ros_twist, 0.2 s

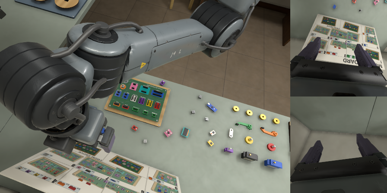R 391 -540 227, 56 -35 -75, 11 93 -35, 94. L 533 -54 325, 0 0 -100, 0 100 0, 94. Base. Camera 595 62 703, -45 -6 -89, -29 95 8

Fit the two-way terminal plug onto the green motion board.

right_twist: {linear: {x: -0.093, y: 0.048, z: -0.038}, angular: {x: -0.21, y: -0.19, z: -0.67}}
right_gripper: {position: 0.094}
left_twist: {linear: {x: 0.000, y: 0.000, z: 0.000}, angular: {x: 0.00, y: 0.00, z: 0.00}}
left_gripper: {position: 0.094}
cmd_vel: {linear: {x: 0.000, y: 0.000}, angular: {z: 0.00}}
